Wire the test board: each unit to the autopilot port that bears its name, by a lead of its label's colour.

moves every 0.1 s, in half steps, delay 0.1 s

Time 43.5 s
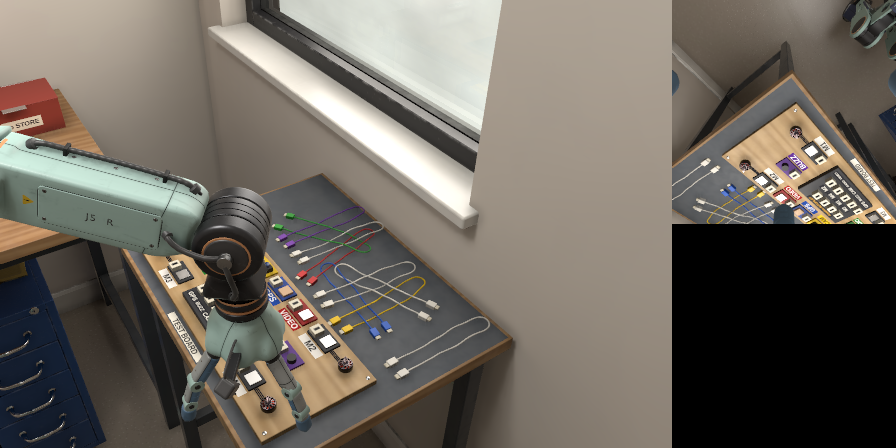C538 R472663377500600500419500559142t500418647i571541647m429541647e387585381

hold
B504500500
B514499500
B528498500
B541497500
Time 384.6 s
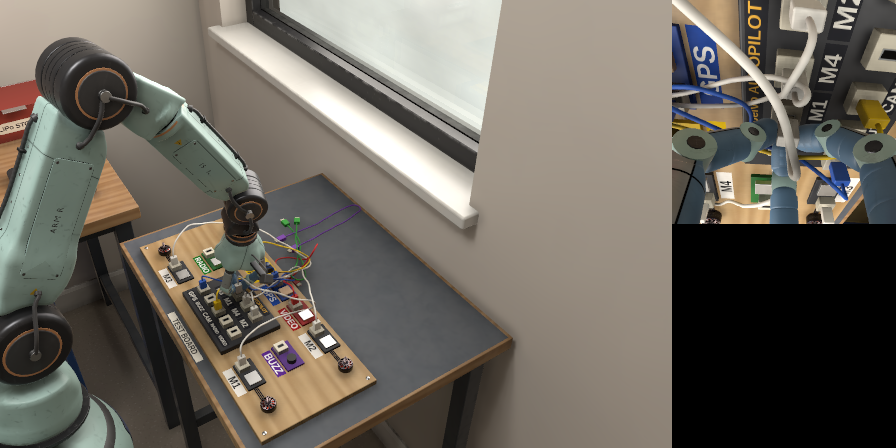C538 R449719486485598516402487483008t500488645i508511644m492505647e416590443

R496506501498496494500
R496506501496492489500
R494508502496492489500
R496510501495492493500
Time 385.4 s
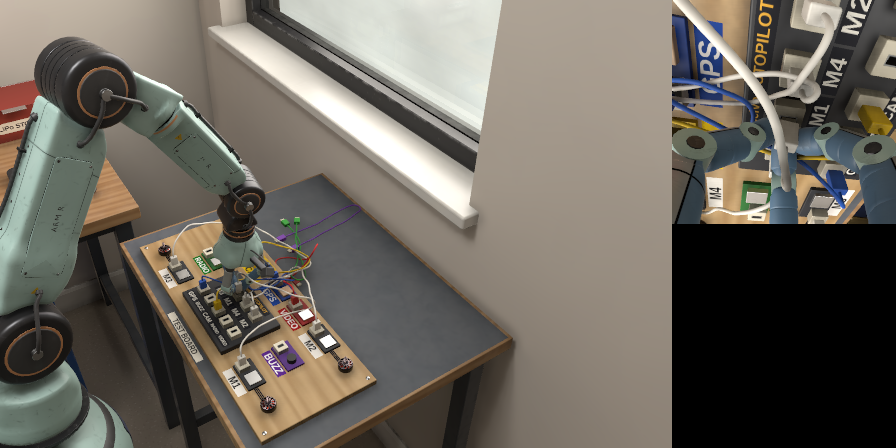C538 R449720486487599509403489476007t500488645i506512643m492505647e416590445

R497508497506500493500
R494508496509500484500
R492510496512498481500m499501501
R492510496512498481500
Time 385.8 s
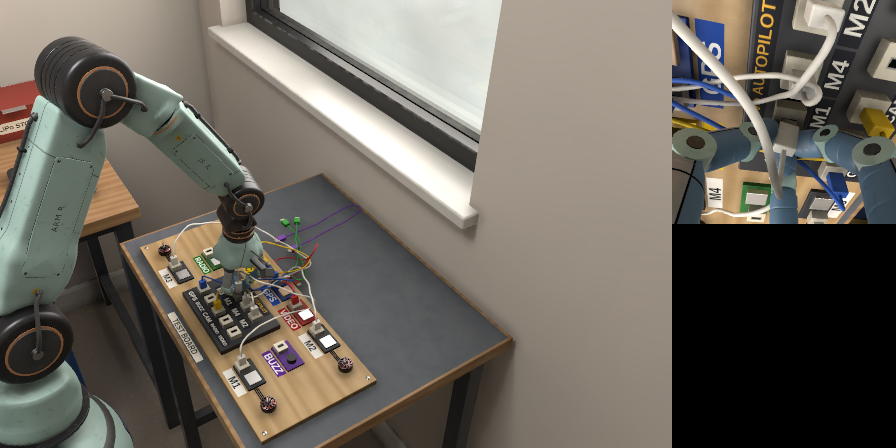C538 R449720486491599511403494475007t500488645i504512642m492504646e415589444

R495512498508500486500i495486495m498503502
R497512499501500497500i496486495m498504502
R500512500493498509500m498506503
R501512502487498518500i497486496m497507503
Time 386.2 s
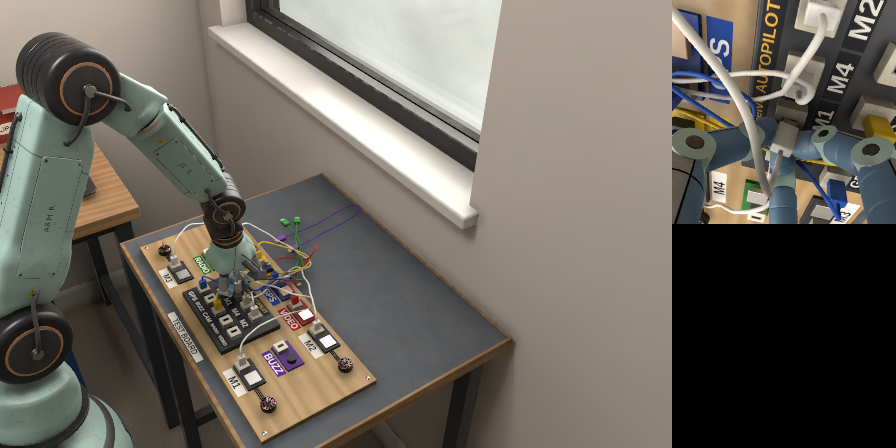C538 R448721486500598518403504475006t500487646i503511642m492504647e412587442

R501514502487500518500
R500514500490500514500
R497514499499500498500
R495514498505500485500
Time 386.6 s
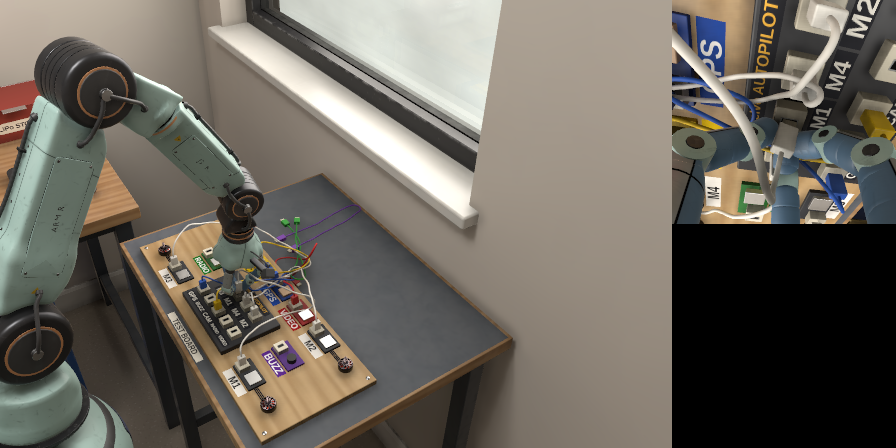C538 R449721486488599511404491474007t500488645i503512642m492507648e416590444

R495512498503500490500
R497510499497500503500
hold
hold
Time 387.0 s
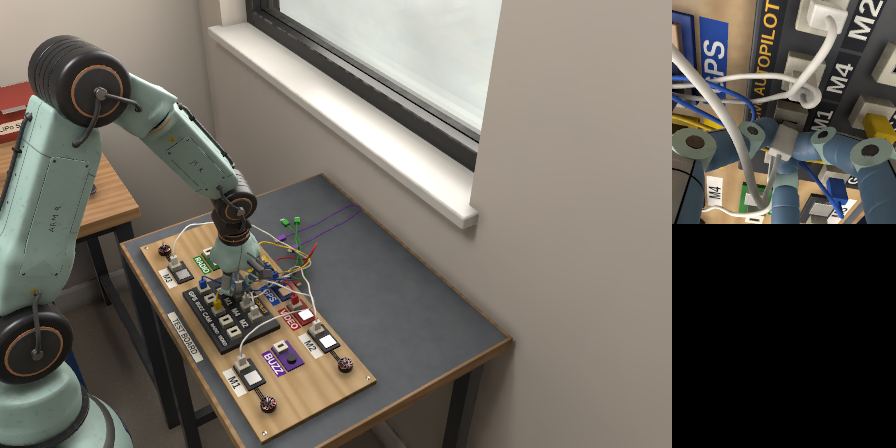C538 R449721486492599513404496474007t500487646i502511641m492506648e415589444

R497510497
Rm499498498
Rt500498501i513497505m506494498
R497508497500500496500m506495499
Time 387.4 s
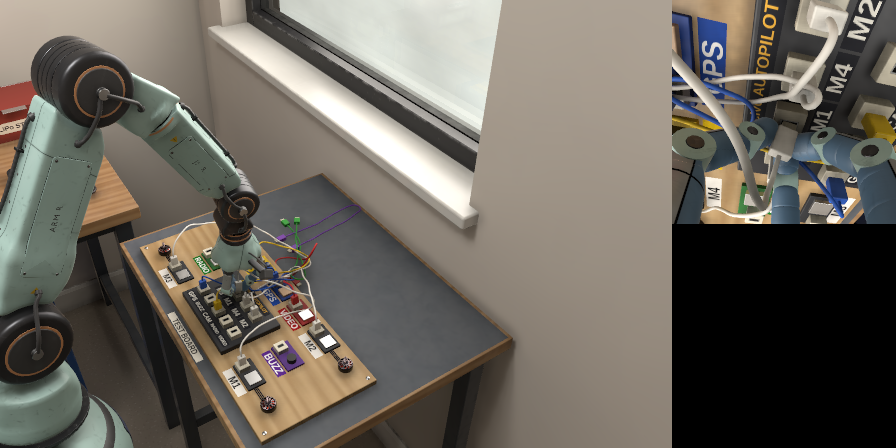C538 R449721486492599512404495474007t500487646i502511641m492506648e415589444

R497504497504502492500
R497500499507504491500t500503499i505496502m503498498
R499502498507504491500t500508497i498494499m508496494
R501502497t500512495i492491496m512493491
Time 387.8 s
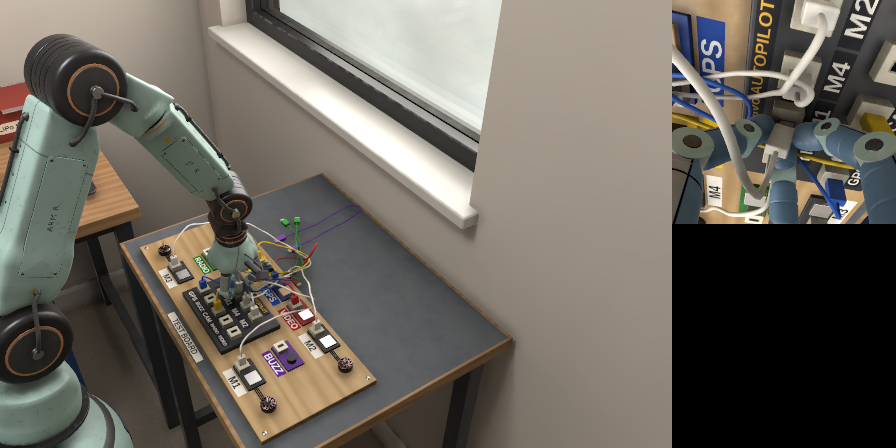C538 R448721486496599515403500475006t500484647i509510644m496502647e413588443

Rt500512494i492491495m513493490
R502502499499500498500
hold
hold
